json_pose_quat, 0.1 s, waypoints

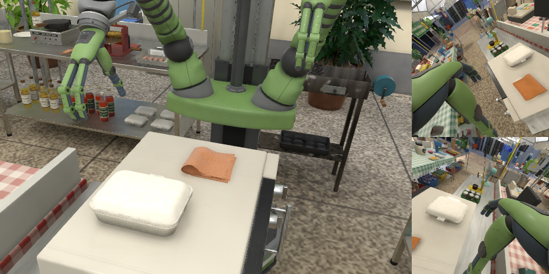R 794 -154 417, 5 21 -98, 100 -8 3, 118, tips 16 -33 138, 23 116 139, 6 118 138. L 667 239 536, 0 0 -100, -100 0 0, 118, tips 15 27 141, 23 -110 144, 6 -110 144. Camera 1397 217 722, -85 -20 -48, -26 97 5
{"right": {"position": [0.794, -0.154, 0.417], "rotation": [0.060, -0.731, -0.674, -0.089], "gripper": 0.118, "thumb": [0.016, -0.033, 0.138], "index": [0.023, 0.116, 0.139], "middle": [0.006, 0.118, 0.138]}, "left": {"position": [0.667, 0.239, 0.536], "rotation": [0.000, 0.707, -0.707, 0.000], "gripper": 0.118, "thumb": [0.015, 0.027, 0.141], "index": [0.023, -0.110, 0.144], "middle": [0.006, -0.110, 0.144]}}

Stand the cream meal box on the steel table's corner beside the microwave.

{"right": {"position": [0.824, -0.121, 0.404], "rotation": [0.059, -0.731, -0.674, -0.092], "thumb": [0.015, -0.037, 0.135], "index": [0.023, 0.121, 0.138], "middle": [0.006, 0.120, 0.139]}, "left": {"position": [0.667, 0.238, 0.536]}}
